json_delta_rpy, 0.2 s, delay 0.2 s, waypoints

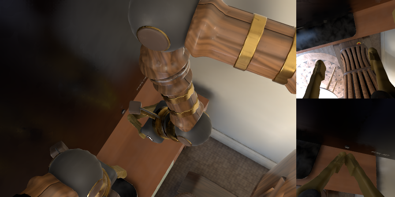R 430 -170 580, 71 0 -71, -1 -100 0, 0. L 364 33 701, 0 0 -100, 0 -100 0, 100. Camera 217 48 1374, 25 -32 -92, -85 -53 -4

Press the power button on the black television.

{"right": {"position": {"x": 21.3, "y": -0.9, "z": -16.5}, "rotation": {"roll": -0.2, "pitch": 0.2, "yaw": 0.1}}, "left": {"position": {"x": 0.1, "y": -0.7, "z": 0.2}, "rotation": {"roll": 0.0, "pitch": -0.1, "yaw": 0.0}}}
